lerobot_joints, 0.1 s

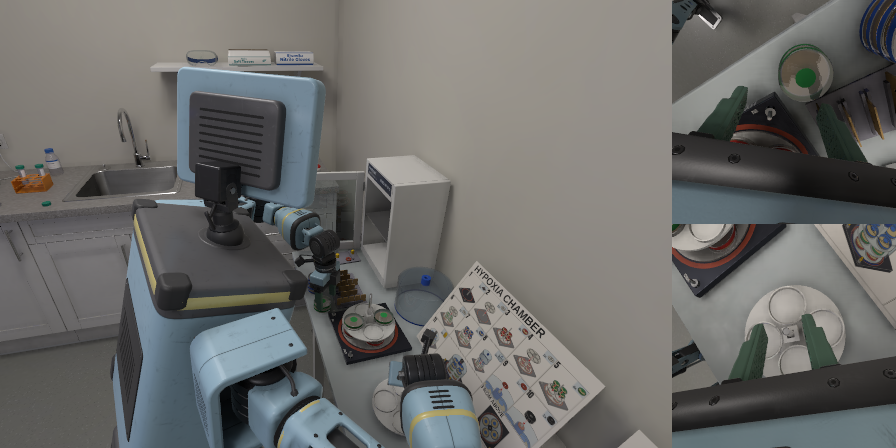R joints 104 79 -101 136 -108 45 12, 395 -239 111, 37 45 -81, 76 -65 -2, 38. L joints 96 43 -90 119 77 -84 17, 400 157 63, 1 -4 -100, 87 50 -1, 74. Torso joints 465. Base. Camera -72 -628 850, 47 74 -49, 85 -53 2
{"right_j1.pos": 104.5, "right_j2.pos": 79.0, "right_j3.pos": -101.3, "right_j4.pos": 135.7, "right_j5.pos": -107.6, "right_j6.pos": 44.6, "right_j7.pos": 11.8, "right_grip.pos": 34, "left_j1.pos": 95.9, "left_j2.pos": 42.9, "left_j3.pos": -90.3, "left_j4.pos": 119.5, "left_j5.pos": 77.0, "left_j6.pos": -84.4, "left_j7.pos": 17.1, "left_grip.pos": 67, "t1.pos": 465.4, "forward.pos": 0.0, "left.pos": 0.0, "turn_left.pos": 0.0}

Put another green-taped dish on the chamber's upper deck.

{"right_j1.pos": 104.4, "right_j2.pos": 79.0, "right_j3.pos": -101.3, "right_j4.pos": 135.7, "right_j5.pos": -107.6, "right_j6.pos": 44.6, "right_j7.pos": 11.7, "right_grip.pos": 34, "left_j1.pos": 95.7, "left_j2.pos": 46.1, "left_j3.pos": -90.7, "left_j4.pos": 119.3, "left_j5.pos": 77.1, "left_j6.pos": -84.4, "left_j7.pos": 13.4, "left_grip.pos": 67, "t1.pos": 465.8, "forward.pos": 0.0, "left.pos": 0.0, "turn_left.pos": 0.0}
